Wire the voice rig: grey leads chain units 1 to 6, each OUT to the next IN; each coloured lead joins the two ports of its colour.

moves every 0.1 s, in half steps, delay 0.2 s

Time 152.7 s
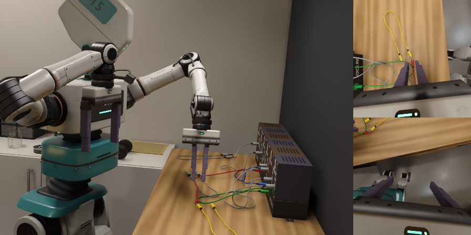C510 R449575555500600500456500410128e405536501 L526613603499594466400500503022e516520694

hold
L499514496500500500493
L501530490
L500548486e508508468
L501560483498502501500e508506457
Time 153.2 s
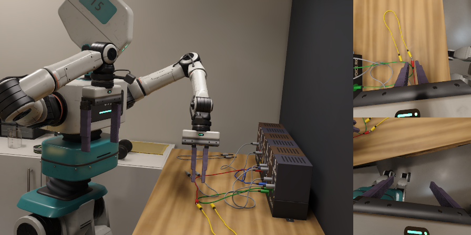C510 R449575555500600500456500410128e405536501 L526616602499594466400500503016e517521692

L500558486e507508460
L500550493499500498500e505508468
L501536497e503506479
L500522500e501504487
L500510500e500500493
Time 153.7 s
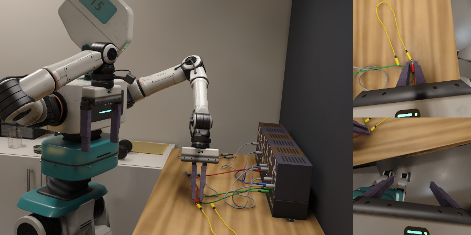C510 R449575555500600500456500410128e405536501 L526631599499594466400500504015e519523682

L499502503
L499500513
L500500522
L501500516
L502502506
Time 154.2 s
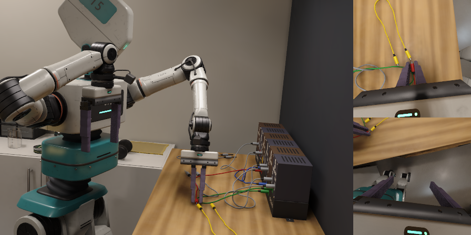C510 R449575555500600500456500410128e405536501 L525632601499594465400500504015e519522684

hold
hold
hold
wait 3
L499500503
hold
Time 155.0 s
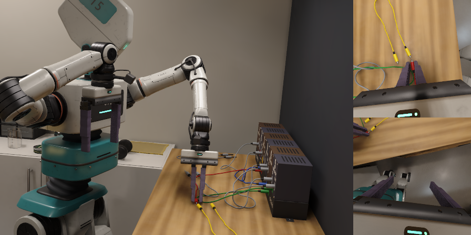C510 R449575555500600500456500410128e405536501 L526632602499594465400500504015e519522684

L499502506
L497502507
L497500507
hold
hold
